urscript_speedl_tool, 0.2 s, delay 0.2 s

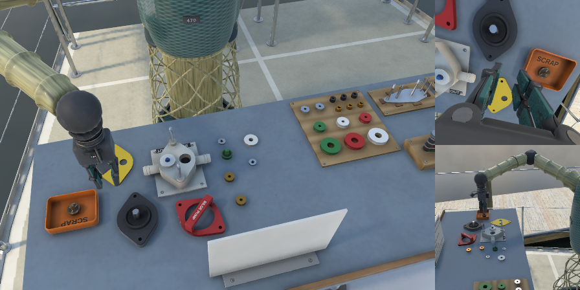R -282 755 500, -1 100 0, -98 -1 -22, 30. Base. Camera 879, 0 78 62, 100 0 0

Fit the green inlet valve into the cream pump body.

speedl(in_tool([-0.049, -0.250, -0.026, 0.00, -0.01, -0.04]), a=5)
rq_move(187)
set_base([0.000, 0.000, 0.00])
